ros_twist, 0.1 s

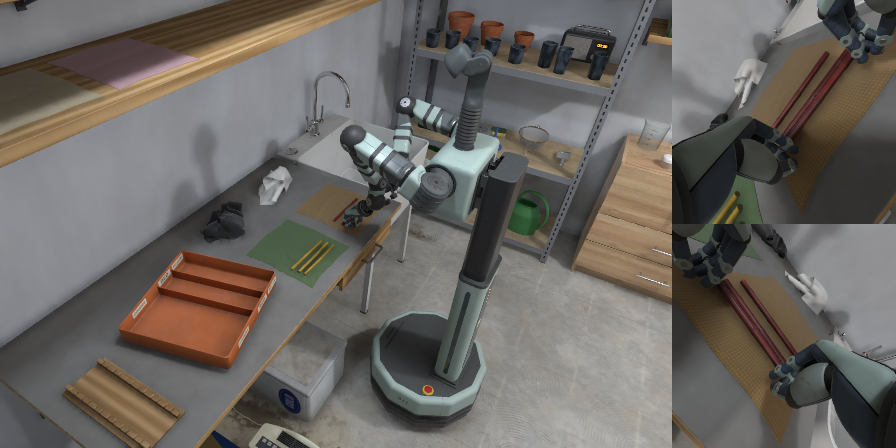R 390 -75 877, 4 2 -100, 99 12 4, 0, tips 10 33 103, 20 45 106, 2 46 106, -10 45 102. L 390 87 876, 2 -2 -100, -99 13 -2, 1, tips 10 -33 103, 21 -46 106, 2 -46 106, -11 -46 102. Base. Camera -305 1377 2039, 41 -67 -62, -84 -54 3

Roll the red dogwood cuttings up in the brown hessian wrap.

right_twist: {linear: {x: -0.001, y: 0.001, z: -0.022}, angular: {x: 0.00, y: 0.00, z: 0.00}}
right_gripper: {position: 0.009}
right_thumb: {thumb_x: 0.005, thumb_y: -0.029, thumb_z: 0.004}
right_index: {index_x: -0.003, index_y: 0.024, index_z: -0.009}
right_middle: {middle_x: 0.000, middle_y: 0.044, middle_z: 0.003}
right_ring: {ring_x: 0.000, ring_y: 0.035, ring_z: 0.000}
left_twist: {linear: {x: -0.011, y: 0.010, z: -0.009}, angular: {x: 0.00, y: 0.00, z: 0.00}}
left_gripper: {position: 0.009}
left_thumb: {thumb_x: 0.006, thumb_y: 0.033, thumb_z: 0.003}
left_index: {index_x: 0.003, index_y: -0.035, index_z: 0.003}
left_middle: {middle_x: 0.011, middle_y: -0.033, middle_z: 0.001}
left_ring: {ring_x: 0.000, ring_y: -0.030, ring_z: 0.000}
cmd_vel: {linear: {x: 0.000, y: 0.000}, angular: {z: 0.00}}
